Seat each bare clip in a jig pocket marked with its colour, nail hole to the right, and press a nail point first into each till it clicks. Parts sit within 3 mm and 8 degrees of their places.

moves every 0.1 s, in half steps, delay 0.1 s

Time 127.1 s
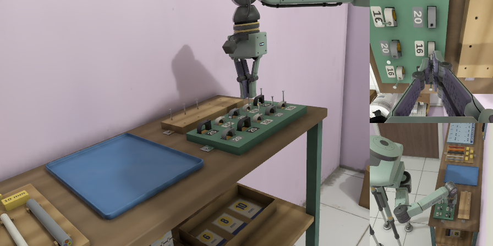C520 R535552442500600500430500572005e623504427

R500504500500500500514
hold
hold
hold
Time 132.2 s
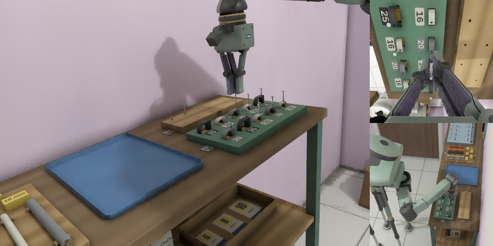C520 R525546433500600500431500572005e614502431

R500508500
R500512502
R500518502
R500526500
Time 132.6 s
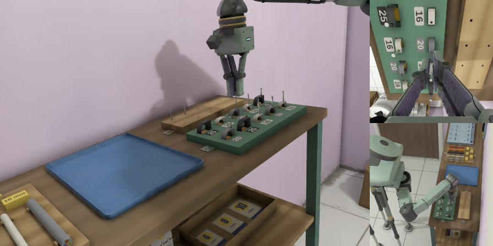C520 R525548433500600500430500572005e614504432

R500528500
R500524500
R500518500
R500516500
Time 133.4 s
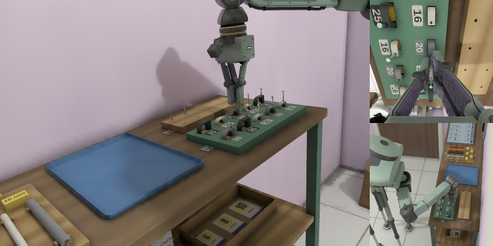C520 R525551433500600500431500572005e614505432

hold
hold
R500504500
R500510500
hold
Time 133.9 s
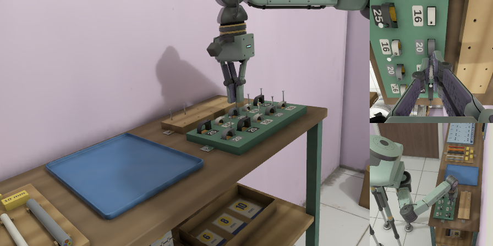C520 R525552433500600500430500572005e614505432

hold
R500504502500500500514
hold
hold
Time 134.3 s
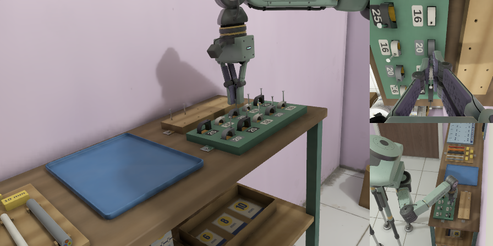C520 R525552433500600500430500572007e615506433

hold
hold
hold
R500498500
R500486500
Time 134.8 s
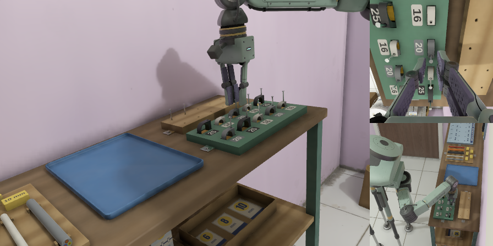C520 R525552433500600500430500572020e615506433

R500476500
R500470500
R492472501
R467484512
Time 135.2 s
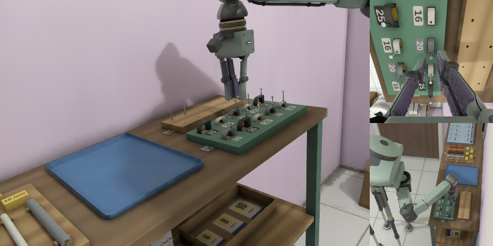C520 R525547433500600500430500572020e613503432

R440494523
R409500534
R388502540
R390506540
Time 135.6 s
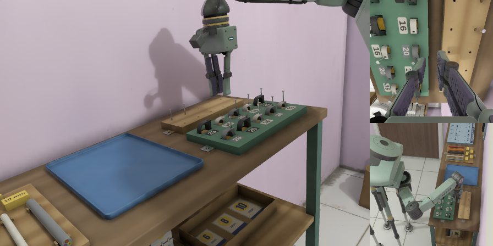C520 R509546439500600499430500572020e595501437

R405510534502500500500
R438526523
R469540511
R490536505
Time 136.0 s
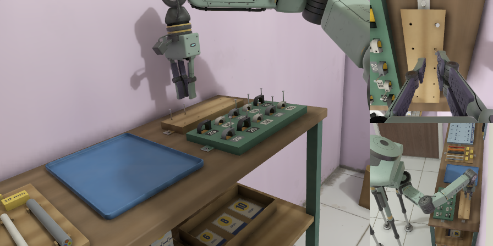C520 R492550445501600500431501572020e581504439

R498522500
R502512500
hold
R500500500
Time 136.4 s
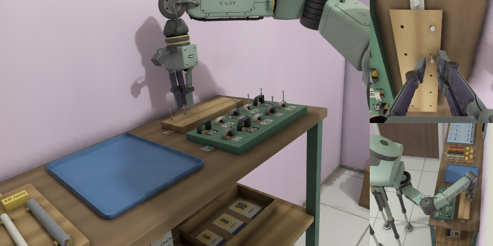C520 R492554445500600500431500572020e581505440

hold
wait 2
R500500500500500500480
hold
hold
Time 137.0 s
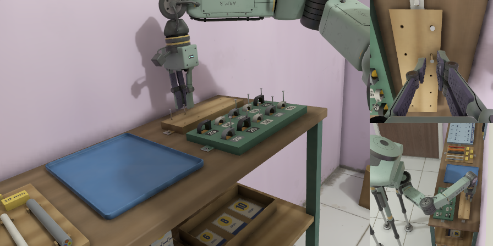C520 R492554445500600500431500572013e581505440

hold
hold
hold
hold
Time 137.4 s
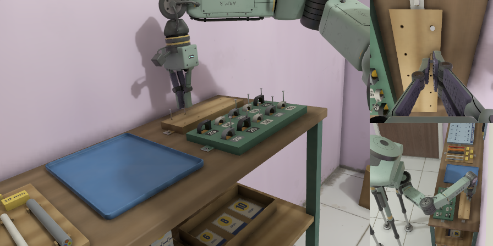C520 R492554445500600500431500572005e581505440

hold
R500494500
R500486500
R500472500
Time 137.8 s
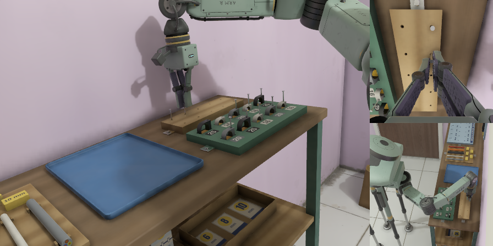C520 R492553445500600500431500572005e581505440

R500458500
R509460491
R524476477
R546492457
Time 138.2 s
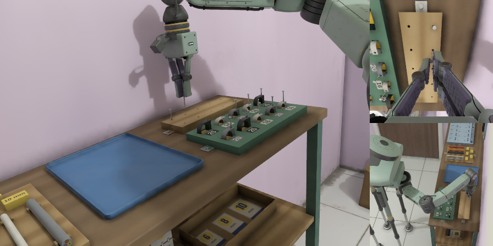C520 R494546443500600501430500572005e583501438

R568498436
R578500425
R578500423
R562502441e559492484
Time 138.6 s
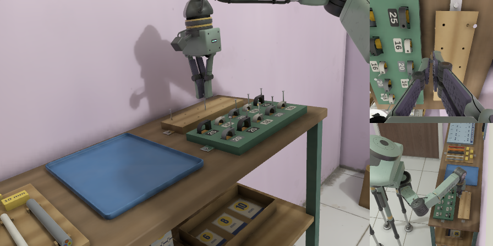C520 R509545428499600501430499572005e598500435

R538506464
R518508484
hold
hold
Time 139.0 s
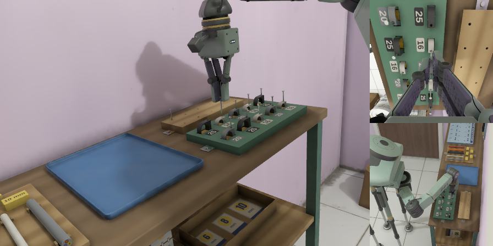C520 R515547423500600500431500572005e604499434

hold
R500502500
R500504500
R500510500
R498514498
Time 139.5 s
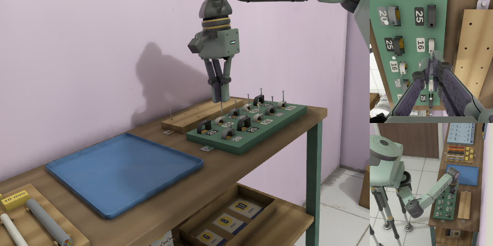C520 R515547423500600500431500572005e604500434

R498518498
R500520500
R502522500
R500522500
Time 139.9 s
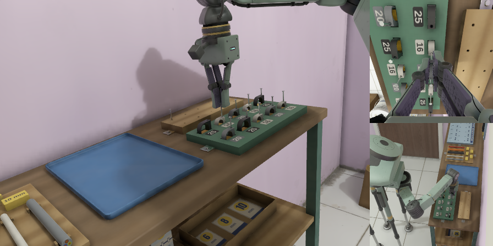C520 R515551423500600500430500572005e604501435

R500516500
hold
R500504502
R500494500
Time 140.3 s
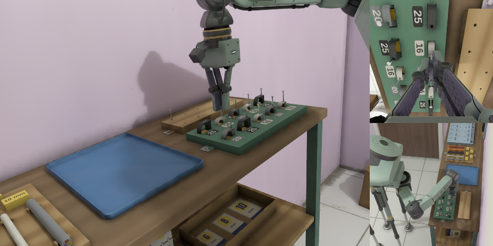C520 R515552423500600500430500572005e604502435

R500492500
hold
hold
hold
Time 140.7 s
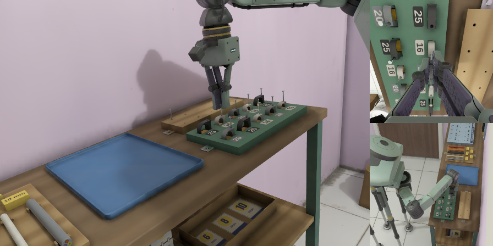C520 R515551423500600500430500572005e604501435

R500506500
R500510500
R500508502
hold
hold
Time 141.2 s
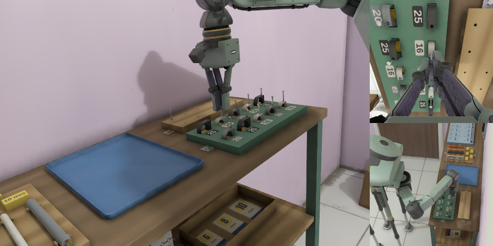C520 R515552423500600500430500572005e604502435

R500504500500500500514
hold
hold
hold
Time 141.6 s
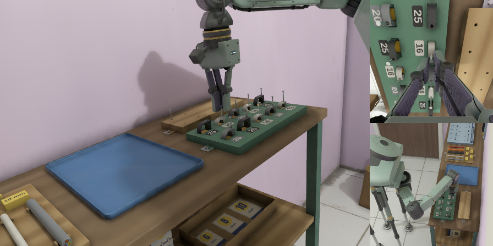C520 R515553423500600500431500572016e604502435

hold
hold
R500492500
R500482500
R500474500
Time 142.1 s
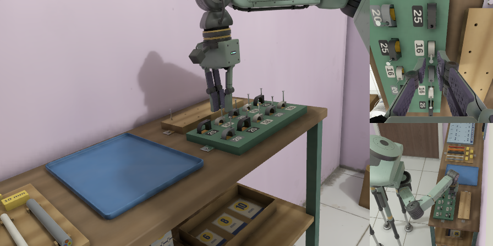C520 R515551423500600500430500572020e604501435

R498470502
R483476508
R456488519
R425500530
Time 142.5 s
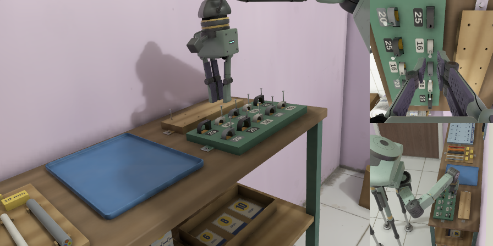C520 R512546424500600500431500572020e599499435

R400502541
R390502546
R396506543
R425518530
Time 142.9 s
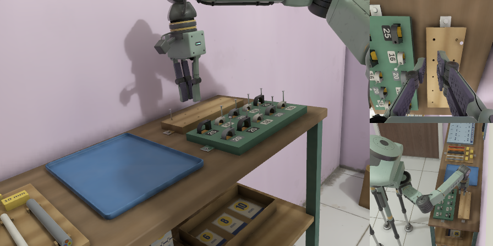C520 R491546433501600499430501572020e577500437

R456536519
R483540508
R496530502
R500516500
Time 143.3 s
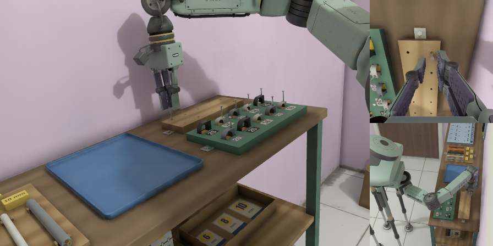C520 R483553436501600500430501572020e572503439

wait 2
R500500500
hold
R500502500500500500480
hold
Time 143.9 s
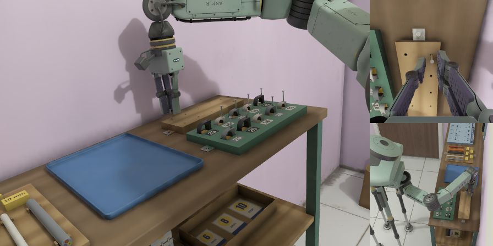C520 R483554437500600500430500572020e572504439

R500500500
hold
hold
hold
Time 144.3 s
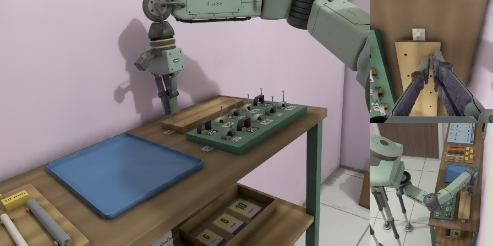C520 R483554437500600500431500572005e572504439

hold
hold
R500494500
R500486500
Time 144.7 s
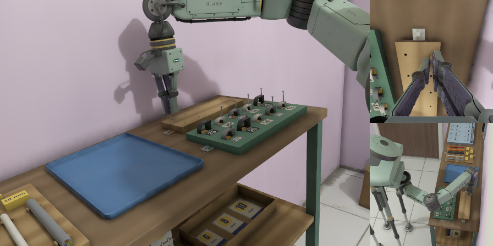C520 R483554437500600500431500572005e572503439

R500470500
R500450500
R509448491
R524466477
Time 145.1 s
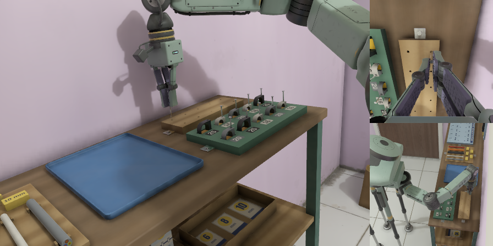C520 R483546436500600500430500572005e573499437

R544486457
R565496435e555514508
R576498423e561518508
R577500425
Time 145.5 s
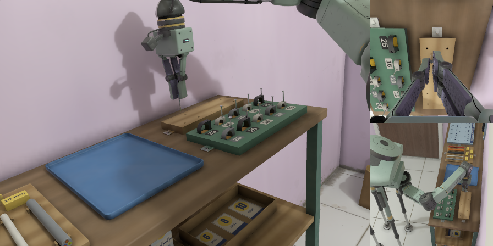C520 R494543425499600501430499572005e584500438

R564502439
R540506462
R516508482
hold
